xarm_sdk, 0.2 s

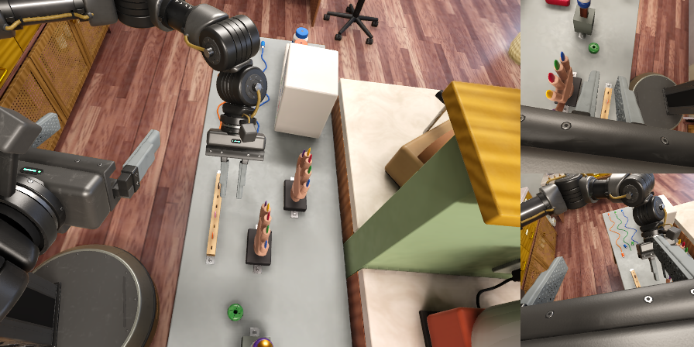R 397 -40 545, 34 86 -37, 93 -36 4, 110. L 567 2 272, -18 -68 -71, -97 26 0, 21. Camera 493 -297 863, 20 48 -85, 97 -21 11
right.set_servo_cartesian([396.9, -39.5, 544.9, 173.6, -67.9, 75.1])
right.set_gripper_position(850)
left.set_servo_cartesian([566.6, 2.0, 272.2, 179.9, -44.9, -104.9])
left.set_gripper_position(165)

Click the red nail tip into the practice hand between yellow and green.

finish()
